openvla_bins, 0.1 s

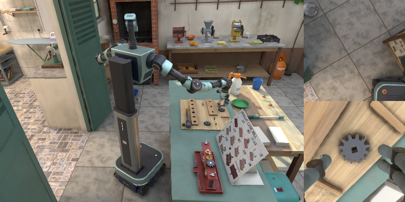R 625 43 1838, 4 85 53, 81 -34 48, 65, tips 0 -41 146, 12 40 147, -12 40 147. L -237 -489 2381, 30 56 77, 80 29 -52, 126, tips 0 75 145, 12 -74 147, -12 -74 147. Base. Camera 1100, -4 -85 -53

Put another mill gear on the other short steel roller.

128 135 132 129 127 129 131 128 128 128 128 128 128 128 128 128 128 128 128 128 128 128 255 128 128 128 128 128 128 128 128 128 128 128 128
